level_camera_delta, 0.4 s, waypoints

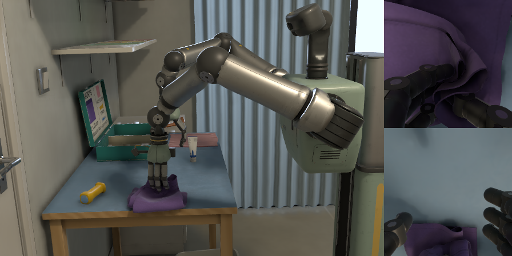R -99 415 1475, 1 100 -1, 100 -1 -2, 79, tips 0 -49 145, 23 47 147, 0 48 146, -23 47 147. L -122 515 1289, -1 100 -5, 17 6 98, 1, tips 0 3 142, 23 -3 145, 0 -16 149, -23 -2 144. Base. Camera 1352, -1 24 97, 100 3 0

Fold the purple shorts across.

R500500500500500500501t500500500i500500500m500500500r500501500 L501510504500500500499t500492496i500502499m500516494r500502499 B500500500
